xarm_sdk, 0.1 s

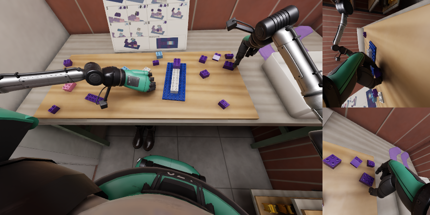R 645 -185 60, 1 0 -100, 98 -22 1, 32, tips 15 14 124, 15 79 125, 6 43 74, -10 40 66, -21 39 60. L 447 171 30, 70 -10 -71, 13 99 -1, 15, tips 15 -24 124, 15 -65 125, 7 -44 68, -10 -40 60, -21 -40 55. Base. Camera 141 19 420, 46 16 -87, 25 -97 -4
right.set_servo_cartesian([645.3, -184.9, 60.2, 179.5, 0.1, 77.4])
right.set_gripper_position(284)
right.move_thumb(14.8, 14.0, 124.4)
right.move_index(14.8, 78.8, 125.5)
right.move_middle(6.3, 43.3, 74.2)
right.move_ring(-10.0, 40.0, 66.4)
right.move_little(-21.0, 38.9, 59.8)
left.set_servo_cartesian([447.4, 170.6, 30.4, -179.4, 45.1, 172.8])
left.set_gripper_position(137)
left.move_thumb(15.3, -23.9, 124.3)
left.move_index(15.0, -64.5, 125.3)
left.move_middle(6.8, -44.1, 67.6)
left.move_ring(-10.1, -40.4, 60.2)
left.move_little(-21.3, -39.8, 54.6)
base.move(0.0, 0.0, 0.0)

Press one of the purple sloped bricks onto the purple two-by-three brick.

right.set_gripper_position(282)
right.move_thumb(14.8, 14.9, 124.4)
right.move_middle(6.3, 43.6, 74.1)
right.move_ring(-10.1, 40.2, 65.5)
right.move_little(-20.6, 38.9, 60.0)
left.set_servo_cartesian([446.7, 170.4, 32.0, -179.4, 45.1, 172.8])
left.set_gripper_position(7)
left.move_thumb(17.2, -45.9, 118.4)
left.move_index(19.1, -43.9, 118.3)
left.move_middle(6.8, -44.1, 64.1)
left.move_ring(-10.0, -41.6, 56.7)
left.move_little(-21.4, -40.8, 52.3)
base.move(0.0, 0.1, 0.0)
